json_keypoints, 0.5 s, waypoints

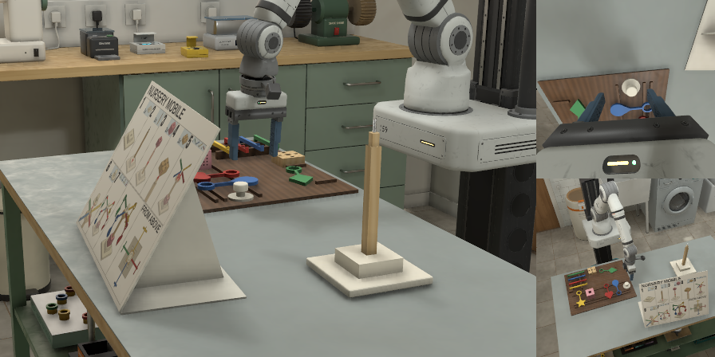R 550 43 911, 1 -7 -100, 100 -6 1, 76. Base. Camera 1359 1547 1338, -47 -84 -27, -87 49 1
{"arm": {"points": [548.8, 51.8, 1030.9, 502.1, 45.9, 910.5, 598.0, 40.0, 911.9]}, "base": [0.0, 0.0, 0.000]}

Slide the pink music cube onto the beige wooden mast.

{"arm": {"points": [549.9, -76.3, 989.9, 499.3, -141.5, 890.4, 595.3, -146.1, 891.0]}, "base": [0.2, 0.0, 0.000]}
